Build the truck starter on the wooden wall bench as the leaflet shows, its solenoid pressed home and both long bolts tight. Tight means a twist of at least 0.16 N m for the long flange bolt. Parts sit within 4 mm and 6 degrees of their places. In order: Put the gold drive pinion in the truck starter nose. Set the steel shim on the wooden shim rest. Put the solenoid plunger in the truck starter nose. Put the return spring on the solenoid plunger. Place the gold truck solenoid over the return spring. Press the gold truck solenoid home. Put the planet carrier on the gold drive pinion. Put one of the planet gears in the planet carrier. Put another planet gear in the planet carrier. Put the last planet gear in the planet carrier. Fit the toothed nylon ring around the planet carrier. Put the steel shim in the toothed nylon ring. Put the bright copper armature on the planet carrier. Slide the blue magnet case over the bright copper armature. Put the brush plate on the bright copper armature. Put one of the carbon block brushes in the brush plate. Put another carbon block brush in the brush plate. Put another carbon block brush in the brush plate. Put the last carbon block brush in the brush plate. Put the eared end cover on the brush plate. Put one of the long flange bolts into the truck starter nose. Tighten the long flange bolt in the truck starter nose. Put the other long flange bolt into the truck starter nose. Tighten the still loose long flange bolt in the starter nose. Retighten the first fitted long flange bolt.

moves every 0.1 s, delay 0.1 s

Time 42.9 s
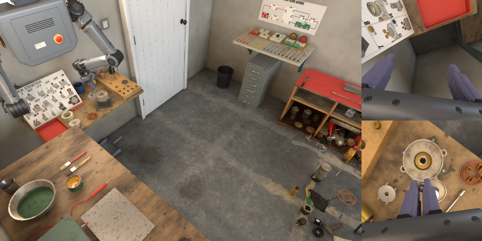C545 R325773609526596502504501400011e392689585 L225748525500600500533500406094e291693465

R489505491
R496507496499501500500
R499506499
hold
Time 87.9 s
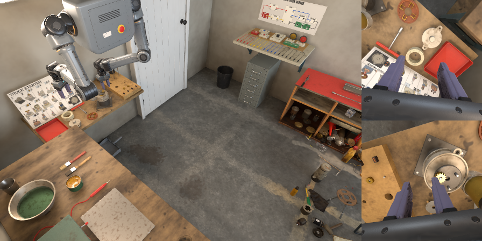C545 R354780624500600501431501428037e439700615 L301748557500600501476500403060e370693500

R532516538499497500500
R532516538500497500500
R533515538500497500500e512496492
R532515538500497500500e507497493
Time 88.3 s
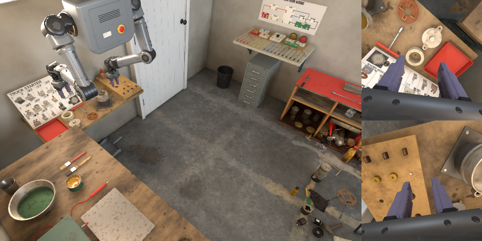C545 R366786638500600500434500425037e444698609 L301748557500600501476500403060e370693500

R526519531500497500500
R518522521
R509519512
R503514506
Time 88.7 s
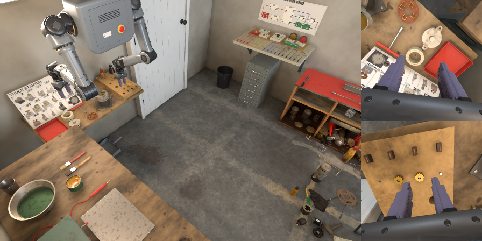C545 R376794650500600500437500423037e445698607 L301748557500600501476500403060e370693500

R500509501
R500506500
R501503500
hold
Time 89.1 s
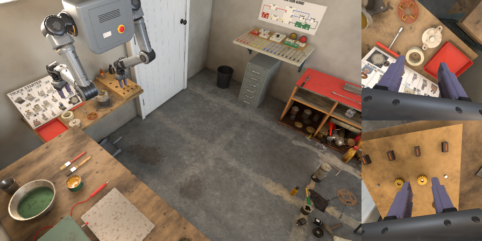C545 R377798651500600500437500423037e443698609 L301748557500600500476500403060e370693500

hold
hold
R500508498500499500500
R500515497
R500515498
